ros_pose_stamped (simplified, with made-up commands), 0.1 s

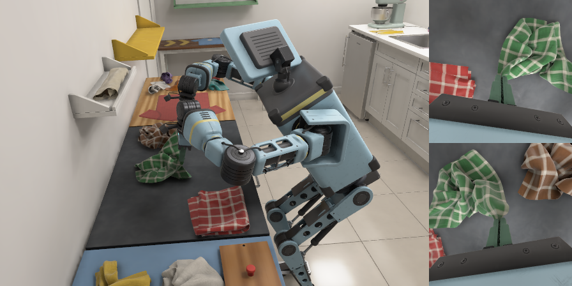R 558 -118 933, 21 8 -97, 8 -99 -7, 2. L 557 131 932, 21 -10 -97, 4 -99 11, 2. Base. Camera 478 1302 1600, -4 -88 -46, -100 6 -4
right_pose: {position: {x: 0.5577, y: -0.1178, z: 0.9335}, orientation: {x: -0.993, y: -0.036, z: -0.108, w: 0.038}}
right_gripper: {position: 0.0019}
left_pose: {position: {x: 0.5572, y: 0.1312, z: 0.9318}, orientation: {x: 0.993, y: 0.026, z: 0.102, w: 0.051}}
left_gripper: {position: 0.0018}
base: {forward: 0.0000, left: 0.0000, turn_left: 0.000}

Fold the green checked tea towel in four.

right_pose: {position: {x: 0.5316, y: -0.1180, z: 0.9654}, orientation: {x: -0.992, y: -0.026, z: -0.114, w: 0.054}}
right_gripper: {position: 0.0000}
left_pose: {position: {x: 0.5310, y: 0.1317, z: 0.9647}, orientation: {x: 0.991, y: 0.027, z: 0.110, w: 0.069}}
left_gripper: {position: 0.0000}
base: {forward: 0.0000, left: 0.0001, turn_left: 0.000}
